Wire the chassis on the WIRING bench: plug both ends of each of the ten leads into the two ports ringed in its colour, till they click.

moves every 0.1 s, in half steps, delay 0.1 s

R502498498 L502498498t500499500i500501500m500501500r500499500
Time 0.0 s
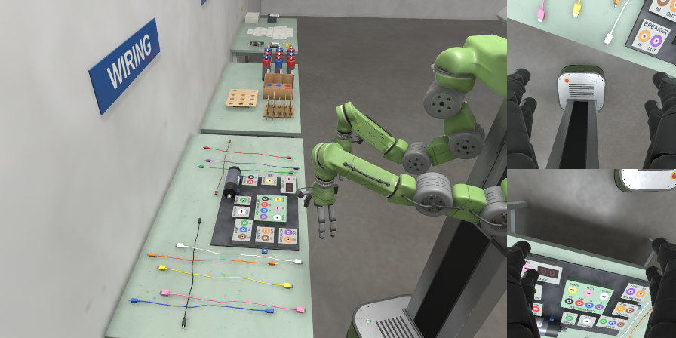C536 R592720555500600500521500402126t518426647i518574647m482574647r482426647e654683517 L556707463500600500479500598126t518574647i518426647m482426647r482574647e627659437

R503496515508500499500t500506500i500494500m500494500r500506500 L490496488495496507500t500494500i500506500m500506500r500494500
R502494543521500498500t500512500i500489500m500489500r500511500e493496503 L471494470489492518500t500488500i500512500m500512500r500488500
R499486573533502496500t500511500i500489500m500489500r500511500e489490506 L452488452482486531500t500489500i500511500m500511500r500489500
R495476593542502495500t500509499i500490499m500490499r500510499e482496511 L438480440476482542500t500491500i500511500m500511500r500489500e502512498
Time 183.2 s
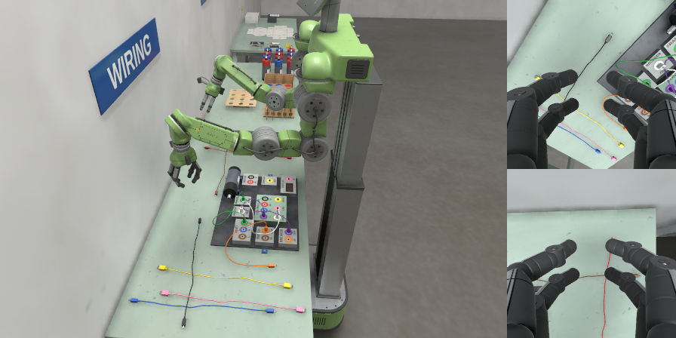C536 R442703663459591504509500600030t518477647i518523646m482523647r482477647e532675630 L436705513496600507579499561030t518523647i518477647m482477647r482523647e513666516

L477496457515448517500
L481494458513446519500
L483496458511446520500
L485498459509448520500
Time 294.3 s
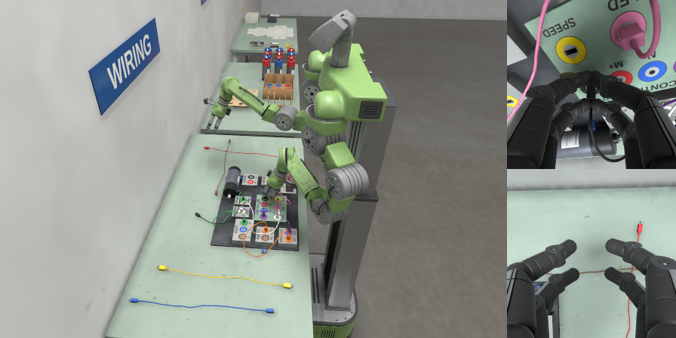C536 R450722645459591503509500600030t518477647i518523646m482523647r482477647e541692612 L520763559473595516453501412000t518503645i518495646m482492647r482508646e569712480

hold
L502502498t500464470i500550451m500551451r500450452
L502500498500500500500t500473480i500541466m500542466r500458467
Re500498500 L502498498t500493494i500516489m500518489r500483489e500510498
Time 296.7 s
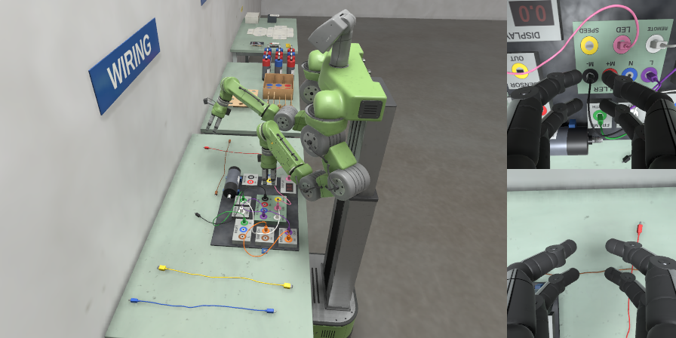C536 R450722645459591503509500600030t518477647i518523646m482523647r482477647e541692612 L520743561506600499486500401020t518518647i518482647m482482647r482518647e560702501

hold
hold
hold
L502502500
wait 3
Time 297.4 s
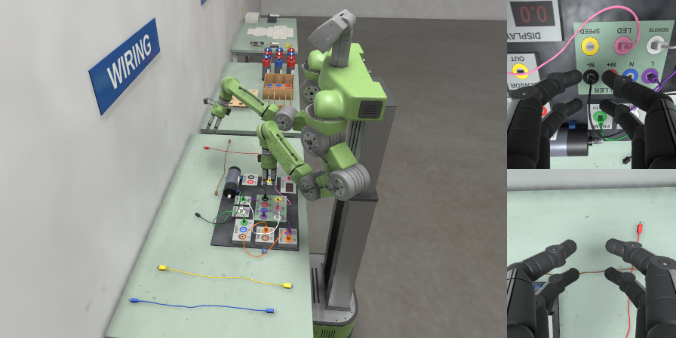C536 R450722645459591503509500600030t518477647i518523646m482523647r482477647e541692612 L521743561506600499486500401020t518518647i518482647m482482647r482518647e560702501

B500497500
L500500498 B500488500
B500475500
B500463500
B500453500
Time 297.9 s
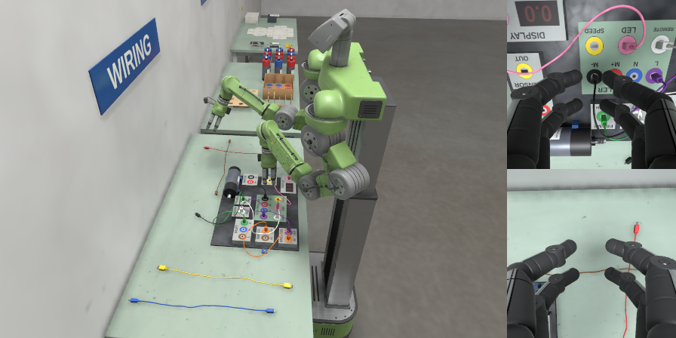C536 R450721648459591504509499600030t518477647i518523646m482523647r482477647e541692617 L521743564506600500486501401020t518518647i518482647m482482647r482518647e560703506

B500447500
B499445500
B499448500
B500454500
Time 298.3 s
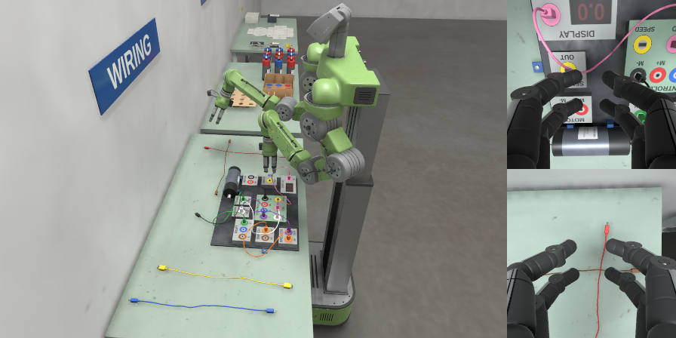C536 R452722672459591503509500600030t518477647i518523646m482523647r482477647e543692639 L523743588506600499486500401020t518518647i518482647m482482647r482518647e562702528

B500463500
B500475500
B500488500
hold
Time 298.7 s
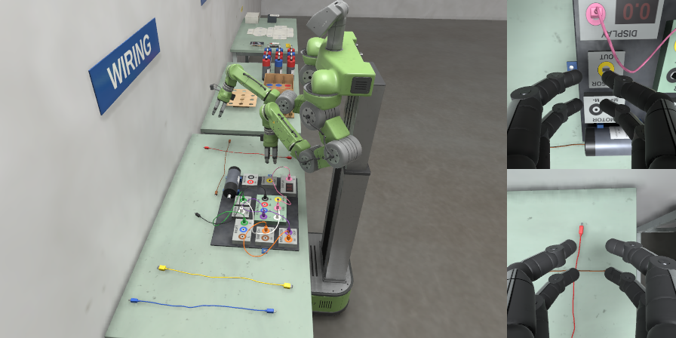C536 R453722689459591503509501600030t518477647i518523646m482523647r482477647e545692655 L524743605506600499486499401020t518518647i518482647m482482647r482518647e564703544

hold
hold
hold
hold
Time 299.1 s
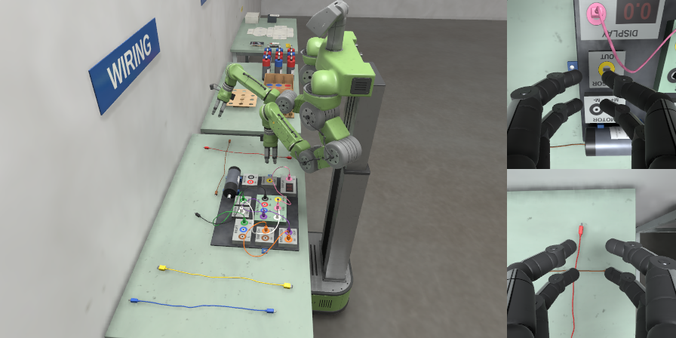C536 R453722687459591504509500600030t518477647i518523646m482523647r482477647e545692655 L524743603506600499486500401020t518518647i518482647m482482647r482518647e564703545

hold
hold
hold
hold
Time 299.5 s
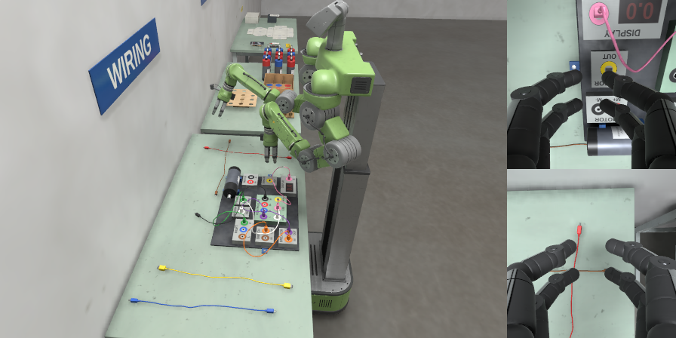C536 R454722689459591503509500600030t518477647i518523646m482523647r482477647e545692656 L524743605506600499486500401020t518518647i518482647m482482647r482518647e563702545

L472492507500484500500t500503500i500496500m500496500r500504500e484500521
L442484518500466500500t500505500i500495500m500495500r500505500e466496541
L417482519500452500500
L406484511502446500500
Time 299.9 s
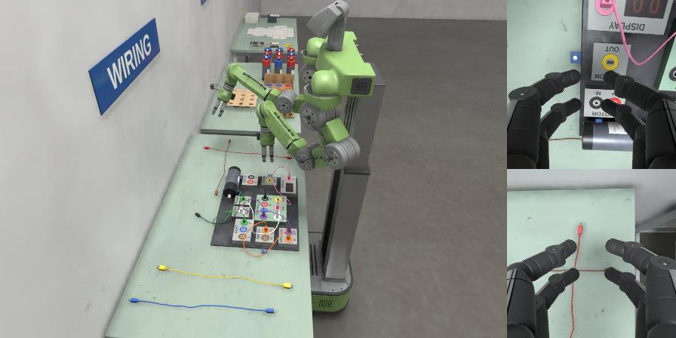C536 R454722688459591504509500600030t518477647i518523646m482523647r482477647e545692656 L518742606506600500498500400026t518521647i518479647m482480647r482521647e560702549

L404486501502442502500e451490532
Re500498500 L408490489500440502500e450500527
L413496478500438502500
L414500472502440500500
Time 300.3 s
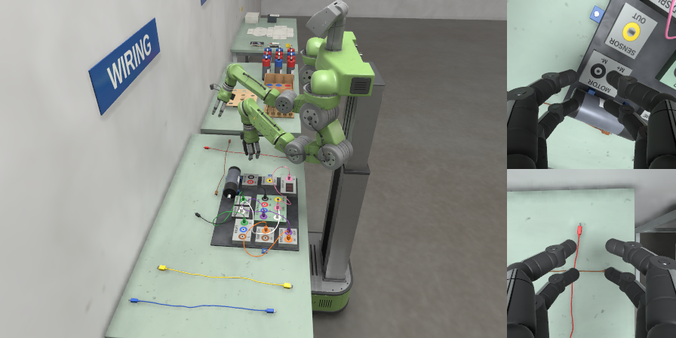C536 R453722689459591503509500600030t518477647i518523646m482523647r482477647e545692656 L498739608507600502539499408030t518523647i518477647m482477647r482523647e549700557

L417500464507442495500
L422502459514444490500
L425504454519446487500
L430508450523446486500
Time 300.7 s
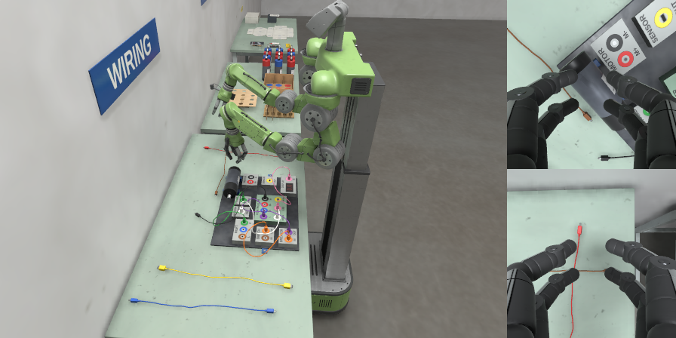C536 R453722688459591503509500600030t518477647i518523646m482523647r482477647e545692656 L480739601509599510574500433030t518523647i518477647m482477647r482523647e539698558

L433508447527448487500
L438510442528450489500
L444512439530450491500
L449514436532450494500
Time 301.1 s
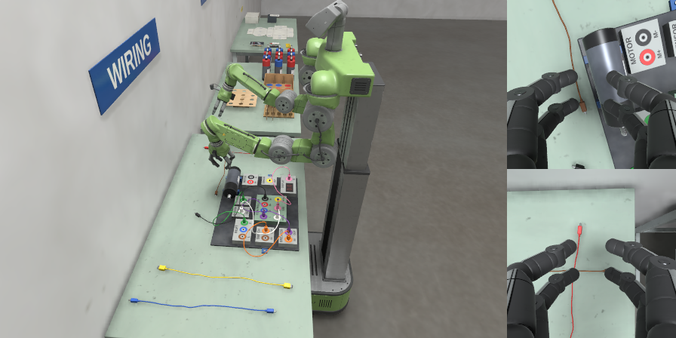C536 R453722688459591503509500600030t518477647i518523646m482523647r482477647e545692656 L465741591512594532594499466030t518523647i518477647m482477647r482523647e531697552

L452518432533450498500
L454520430535450500500
L460522428534452504500
L465524426533452506500
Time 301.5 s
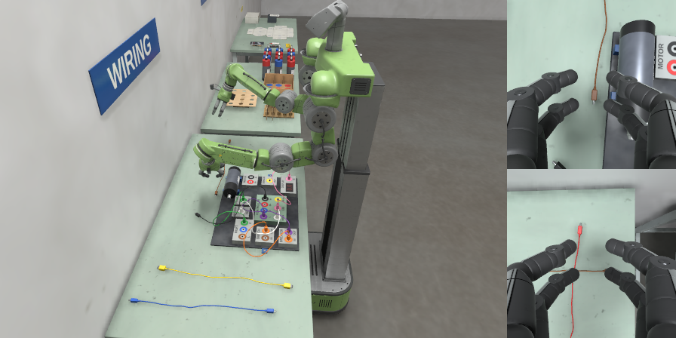C536 R453722688459591503509500600030t518477647i518523646m482523647r482477647e545692656 L453745577499582557600499502030t518523647i518477647m482477647r482523647e531702544

L471530424533452508500
L476532420534452512500
L483536417532452516500
L487540414531452518500
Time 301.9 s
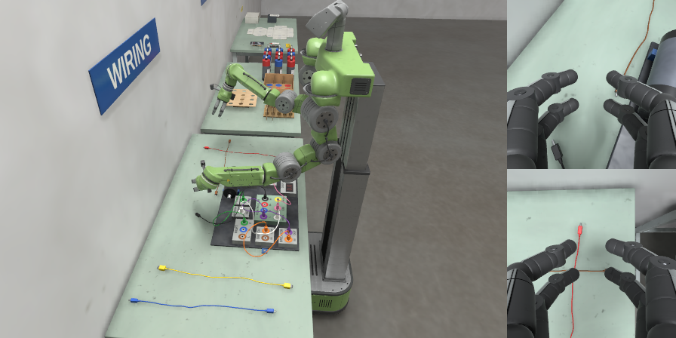C536 R453722688459591503509500600030t518477647i518523646m482523647r482477647e545692656 L445750561473565571593499537030t518523647i518477647m482477647r482523647e537709537

L496546412529452522500
L504552411527452521500
L508540432517464517500
L508526459510478512500
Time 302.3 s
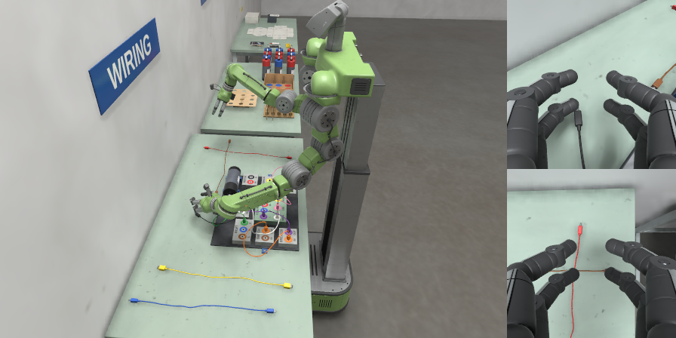C536 R453722688459591503509500600030t518477647i518523646m482523647r482477647e545692656 L443759542440544567575499567030t518523647i518477647m482477647r482523647e547717535

L505512483
hold
hold
hold
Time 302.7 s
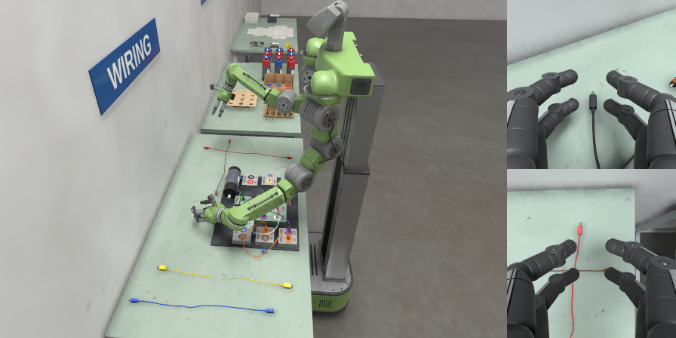C536 R453722688459591504509500600030t518477647i518523646m482523647r482477647e545692656 L443763536432537563568500573030t518523647i518477647m482477647r482523647e549719536

hold
hold
L502498502
hold
L502498502
